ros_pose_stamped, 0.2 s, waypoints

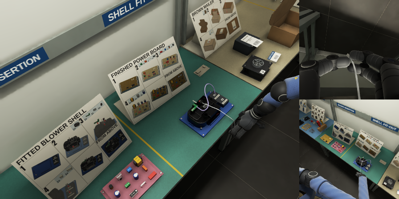R 420 -668 705, 37 10 -93, 8 99 13, 0, tips 0 -9 157, 15 10 160, -15 7 158. Base. Camera 481 75 1804, 32 -54 -78, -90 -43 -7
pose: {position: {x: 0.4203, y: -0.6684, z: 0.7047}, orientation: {x: 0.050, y: 0.980, z: 0.059, w: 0.183}}
gripper: {position: 0.0000}
thumb: {thumb_x: 0.0000, thumb_y: -0.0094, thumb_z: 0.1570}
index: {index_x: 0.0152, index_y: 0.0099, index_z: 0.1595}
middle: {middle_x: -0.0152, middle_y: 0.0070, middle_z: 0.1583}
base: {forward: 0.0000, left: 0.0000, turn_left: 0.000}

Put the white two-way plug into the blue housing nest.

pose: {position: {x: 0.4204, y: -0.6684, z: 0.7046}, orientation: {x: 0.050, y: 0.980, z: 0.059, w: 0.183}}
thumb: {thumb_x: 0.0000, thumb_y: -0.0090, thumb_z: 0.1575}
index: {index_x: 0.0152, index_y: 0.0089, index_z: 0.1595}
middle: {middle_x: -0.0152, middle_y: 0.0080, middle_z: 0.1593}
